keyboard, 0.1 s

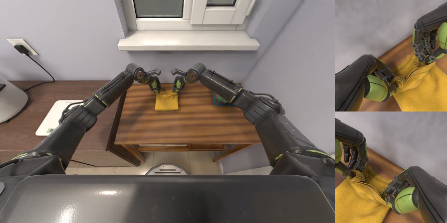R 47 539 494, -29 94 -19, -17 15 97, 0, tips 16 42 122, 21 56 124, 4 58 124, -12 54 122, -28 56 109. L -58 540 493, 29 93 -21, -22 -15 -97, 2, tips 16 -40 123, 21 -57 125, 4 -57 125, -12 -53 122, -28 -55 109. Base. Head 0 57. Camera 596, 0 84 54, 100 0 0

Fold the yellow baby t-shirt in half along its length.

R> f1 w1 k1 x1 L> f1 w2 k1 x2
